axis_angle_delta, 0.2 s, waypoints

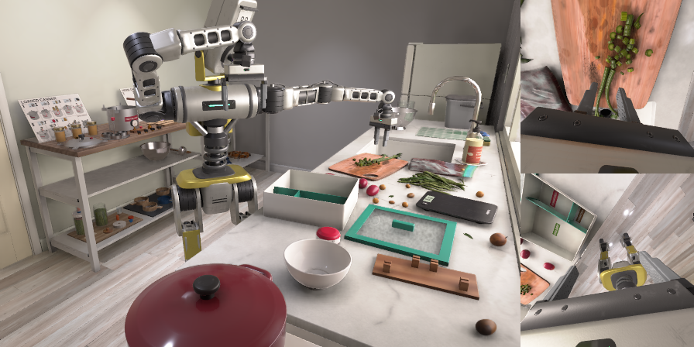R 276 39 344, 0 0 -100, 0 -100 0, 110. L 31 771 99, 1 -3 -100, -96 -29 0, 35. Base. Camera 1329 -307 504, -88 33 -33, 35 94 0

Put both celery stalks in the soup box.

right position: 0.0 0.0 0.0
left position: -0.6 1.5 -0.6; rotation: 0.75 0.17 -0.64 2.3
base: 0.0 0.0 0.0
